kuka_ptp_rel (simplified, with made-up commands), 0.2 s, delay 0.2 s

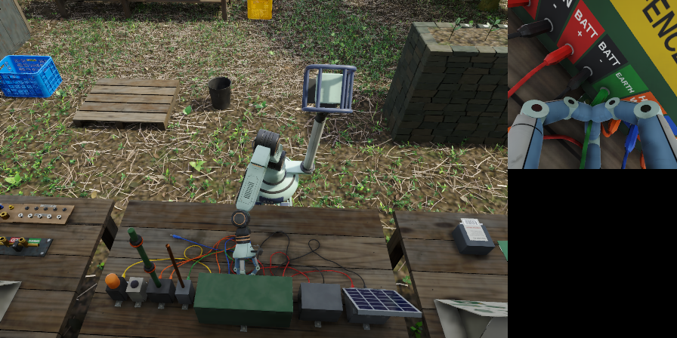R joints 18 15 98 90 24 -26, 678 -114 40, 81 12 -57, 28 -94 20, 0, tips 0 -7 131, 5 3 130, -8 5 131. Torso joints 26. Base. Camera 1265 -62 1359, -67 -2 -74, -3 100 0

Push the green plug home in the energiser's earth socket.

PTP_REL {A1 -0.03, A2 -0.04, A3 -0.01, A4 -0.12, A5 -0.02, A6 0.14}
SET_thumb({thumb_x 0.0, thumb_y 1.0, thumb_z -0.3})
SET_index({index_x -1.0, index_y -0.3, index_z -0.7})
SET_middle({middle_x 2.8, middle_y -1.5, middle_z -1.7})
